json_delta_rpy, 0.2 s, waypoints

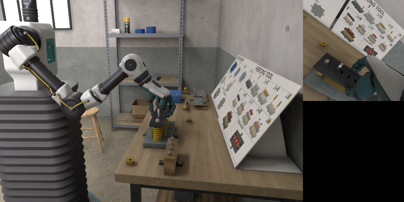R 592 -241 100, 1 4 -100, 99 -14 1, 46, tips 15 15 125, 23 76 126, 5 76 126, -10 43 56, -22 42 51. Base. Camera 572 -1125 411, -2 96 -28, 100 2 -1

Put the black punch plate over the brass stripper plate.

{"arm": {"position": {"x": 0.0, "y": -0.1, "z": -0.8}, "rotation": {"roll": -0.6, "pitch": 0.1, "yaw": 0.0}, "grip": 0.33, "thumb": {"thumb_x": 3.5, "thumb_y": 37.3, "thumb_z": -11.2}, "index": {"index_x": -1.4, "index_y": -19.5, "index_z": -4.5}, "middle": {"middle_x": -0.1, "middle_y": -18.7, "middle_z": -6.6}, "ring": {"ring_x": -0.4, "ring_y": -0.5, "ring_z": -0.2}, "little": {"little_x": 0.7, "little_y": -0.8, "little_z": 1.7}}, "base": {"forward": 0.6, "left": 0.2, "turn_left": 0.0}}
